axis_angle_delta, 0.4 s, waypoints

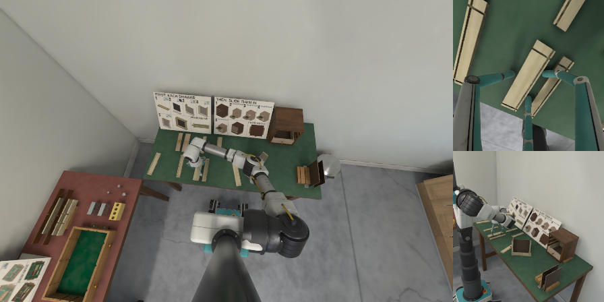R 376 248 12, 0 0 -100, -2 -100 0, 71, tips 0 -42 199, 36 21 199, -36 21 199. Base. Camera 36 6 1181, 40 5 -92, 12 -99 0

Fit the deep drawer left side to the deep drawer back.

position: 0.0 0.0 -0.1; rotation: 0.72 -0.68 0.11 0.1; gripper: 6.3; thumb: 0.0 0.5 0.0; index: -0.4 -0.2 0.0; middle: 0.4 -0.2 0.0
base: 0.0 0.0 0.0
